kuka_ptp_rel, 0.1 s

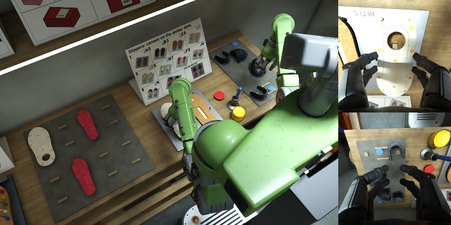R joints 29 -18 93 43 73 -163 -46, 438 -396 183, 0 0 -100, 0 100 0, 24, tips 18 -20 147, 18 20 146, -18 20 147, -18 -20 147. L joints -19 -14 56 69 123 144 53, 456 69 52, 0 0 -100, -2 100 0, 73, tips 19 46 146, 18 -43 146, -18 -48 147, -18 50 147. Torso joints 747. Base. Camera -114 454 1192, 47 -27 -84, -51 -86 0

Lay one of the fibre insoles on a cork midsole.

L: GRIP(58.9)
